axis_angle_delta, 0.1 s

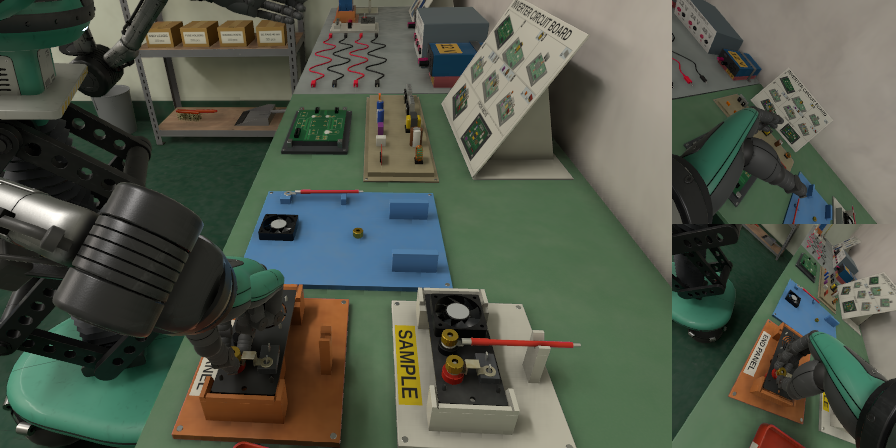R 276 -611 56, 0 0 -100, 41 91 0, 5, tips 11 37 123, 24 56 125, 6 59 125, -10 43 56, -22 42 51. L 447 10 268, 41 -88 -21, -88 -45 13, 96, tips 15 12 123, 21 -106 124, 4 -106 125, -13 -107 122, -28 -104 102. Camera 301 -926 399, 21 80 -56, 96 -27 -3

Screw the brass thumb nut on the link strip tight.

right position: 0.1 0.0 0.0; rotation: 0.00 0.00 1.00 14.5; gripper: 0.0; thumb: 0.8 0.5 -0.1; index: -0.1 -0.1 0.0; middle: 0.0 -0.4 -0.1; ring: 0.0 0.0 0.0; little: 0.0 0.0 0.0
left position: 0.0 0.0 0.0
